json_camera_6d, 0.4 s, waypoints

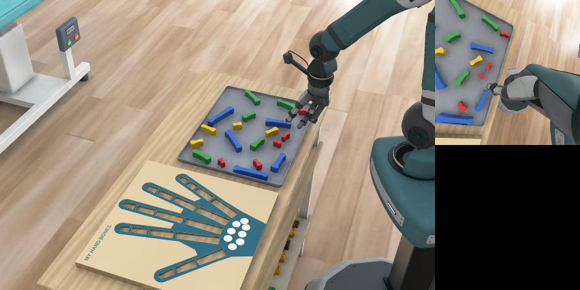R 223 -49 1455, -43 88 19, 58 11 81, 0, tips 55 41 118, 20 45 120, 5 41 64. Base. Camera 1001, 0 -77 -64
{"arm": {"position": [0.223, -0.049, 1.455], "rotation": [-0.694, -0.458, 0.556, 0.576, 0.110, 0.810], "gripper": 0.000, "thumb": [0.055, 0.041, 0.118], "index": [0.020, 0.045, 0.120], "middle": [0.005, 0.041, 0.064]}, "base": [0.000, 0.000, 0.000]}

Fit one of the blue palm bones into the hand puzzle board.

{"arm": {"position": [0.224, -0.049, 1.456], "rotation": [-0.694, -0.459, 0.555, 0.575, 0.112, 0.811], "gripper": 0.000, "thumb": [0.055, 0.041, 0.118], "index": [0.020, 0.045, 0.120], "middle": [0.005, 0.040, 0.065]}, "base": [0.032, 0.002, 0.126]}
